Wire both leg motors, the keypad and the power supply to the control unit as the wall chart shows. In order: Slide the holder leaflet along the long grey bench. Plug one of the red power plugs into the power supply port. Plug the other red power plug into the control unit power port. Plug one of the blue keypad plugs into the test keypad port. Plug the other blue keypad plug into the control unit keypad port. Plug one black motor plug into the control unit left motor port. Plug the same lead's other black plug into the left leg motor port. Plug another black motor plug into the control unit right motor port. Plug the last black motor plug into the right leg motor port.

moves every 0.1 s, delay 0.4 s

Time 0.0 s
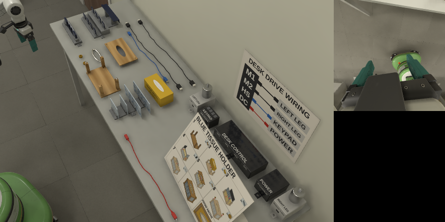C552 R330796587500600500574500432094e261769553

hold
R500498500
R500493500e500494500
R500487500e500487500
R500481500e500481500
R500477500e500478501
R500473500e500475502
R500475499e500477501
R500478499e500479500
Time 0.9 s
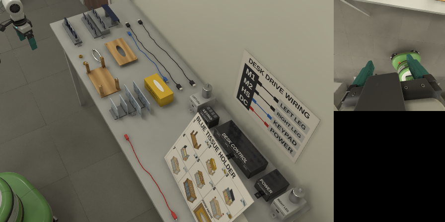C552 R330790587500600500574500432094e261764554

R500480500e500480500
R500480500e500480500
R500480500e500480500
R500480499e500480500
R500481500e500481499
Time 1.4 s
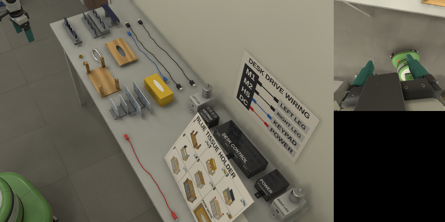C552 R330779587500600500574500432094e261752554

R500479500e500480500
R500480500e500480500
R500480500e500480500
R500480500e500480499
R500478500e500478500
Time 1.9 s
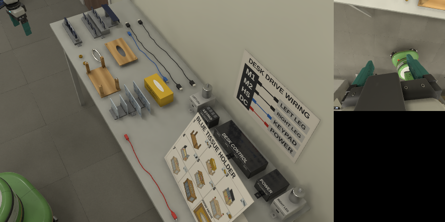C552 R330767587500600500574500432094e261741554

R500479499e500479500
R500483499e500482499
R500489500e500487497
hold
R500499500
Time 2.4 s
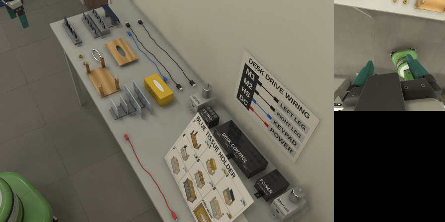C552 R330757587500600500574500432094e261730554

hold
hold
hold
hold
hold
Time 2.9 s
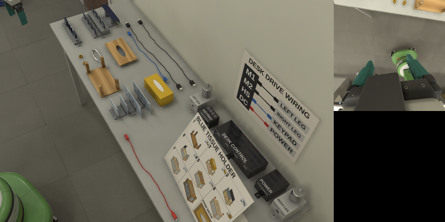C552 R330755587500600500574500432094e261727553

R499502498499500500500
R498505496
R498509494497499500500
R497513492496499500500
R495517489495499500500
R495520485494498500500
R495523482492498500500
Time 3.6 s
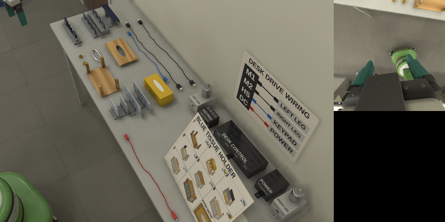C552 R329757585500600498574499433094e260728552

R495525479491499500500
R495528476491499500500e496515482
R497530472490498500500e497516481
R499531468489498499500
R501532464488498498500
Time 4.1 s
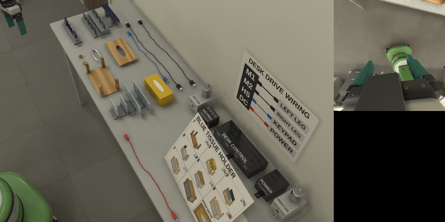C552 R327768577500599486576490435094e259736545

R504533461487499498500
R507532458486499497500
R511530454486499496500
R515528451486500495500e510527468
R521526450486500494500e514528467
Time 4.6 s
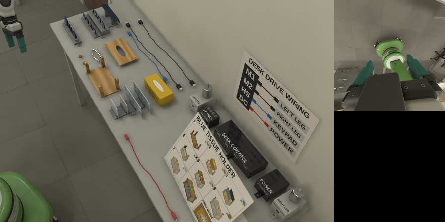C552 R326785560503594466577476441094e259746533

R526523448486500493500e517528467
R531518447486501492500e520527468
R536514448487502491500e524526469
R540509449487503490500e528525469
R544504450488503489500e531524471
